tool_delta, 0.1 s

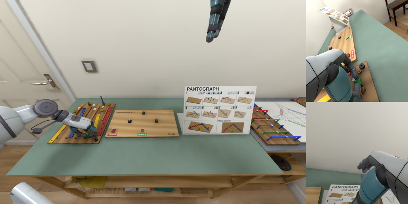R 208 42 433, 0 100 0, 45 0 89, 119, tips 21 -14 152, 30 130 154, 6 130 155. L -389 550 354, 1 100 2, -99 1 -17, 6, tips 24 -38 134, 28 -74 136, 9 -54 82. Base. Camera 570, 0 63 77, 100 0 0

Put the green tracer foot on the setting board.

R500500500500500500500t500500500i500500500 L500500501500500500494t502486494i502514493m500499498 B500500500
